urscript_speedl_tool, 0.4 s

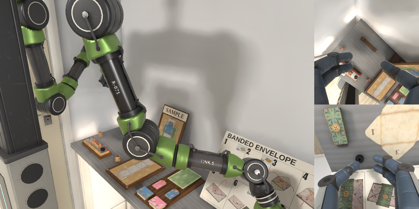R 337 664 553, 3 100 1, -65 1 76, 26, tips 0 -22 145, 12 21 147, -12 21 147. L -240 391 1316, 20 94 28, 97 -14 -22, 51, tips 0 34 131, 12 -33 133, -12 -33 133. Base. Camera 727, 0 36 93, 100 0 0

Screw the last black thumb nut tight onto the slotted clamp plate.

speedl(in_tool([-0.001, -0.028, 0.026, -0.02, 0.04, -0.08]), a=5) # right
rq_move(203) # right
set_thumb([0.000, 0.000, 0.000]) # right
set_index([0.000, 0.000, 0.000]) # right
set_middle([0.000, 0.000, 0.000]) # right
speedl(in_tool([-0.001, 0.001, 0.000, 0.00, 0.00, 0.00]), a=5) # left
rq_move(153) # left
set_thumb([0.000, 0.000, 0.000]) # left
set_index([0.000, 0.000, 0.000]) # left
set_middle([0.000, 0.000, 0.000]) # left
set_base([0.000, 0.000, 0.000])
